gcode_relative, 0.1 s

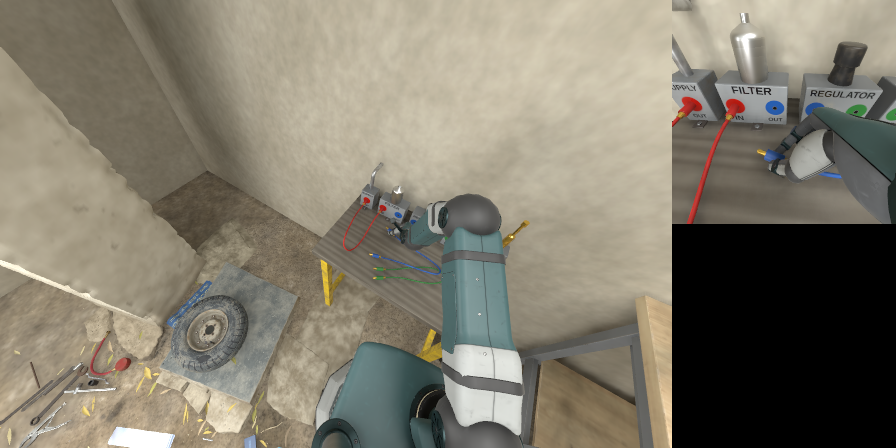R 649 247 39, 13 59 -80, 90 -41 -15, 3, tips 16 34 124, 17 59 126, 6 44 63. Base. Camera 7 206 856, 55 28 -79, 45 -89 0

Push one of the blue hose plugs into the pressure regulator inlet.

G91 G1 X2.0 Y-4.6 Z3.1 A3.4 B2.8 C-5.5 S0.0
